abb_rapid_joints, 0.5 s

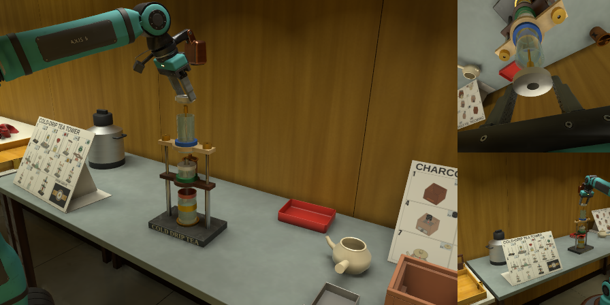R joints 33 -17 92 0 78 -1, 474 -263 441, 37 -23 -90, 53 85 0, 56. Base. Camera -437 -763 610, 88 35 -32, 37 -93 1
MoveAbsJ [32.6,-16.9,92.4,0.3,78.3,-0.6], vmax, fine, tool0;
g_MoveTo 56.1;
Set_base [0.0,0.0,0.0];

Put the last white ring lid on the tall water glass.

MoveAbsJ [32.6,-17.3,94.2,0.3,76.9,-0.6], vmax, fine, tool0;
g_MoveTo 46.3;
Set_base [0.1,0.1,0.0];
